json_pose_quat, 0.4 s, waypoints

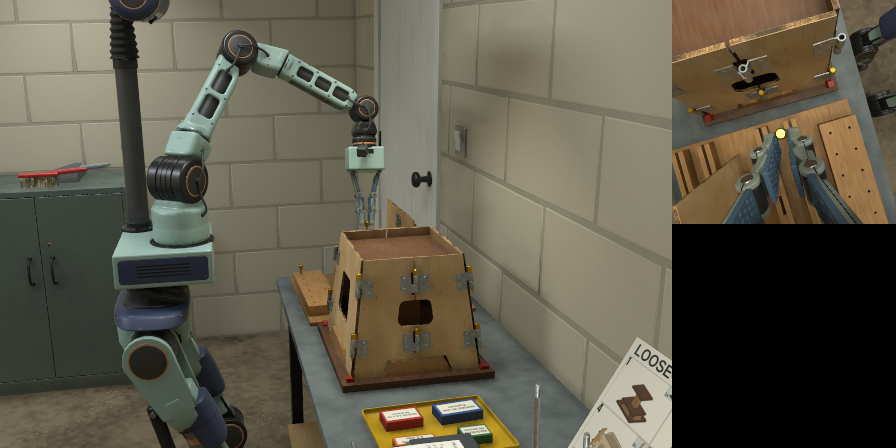R 497 103 278, -3 -24 -97, -100 0 3, 11. Base. Camera 121 -1736 742, 15 96 -25, 99 -16 -2
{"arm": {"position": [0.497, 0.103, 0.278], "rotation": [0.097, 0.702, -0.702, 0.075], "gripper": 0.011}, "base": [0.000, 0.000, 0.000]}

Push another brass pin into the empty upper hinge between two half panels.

{"arm": {"position": [0.538, 0.020, 0.314], "rotation": [0.072, 0.702, -0.704, 0.076], "gripper": 0.000}}
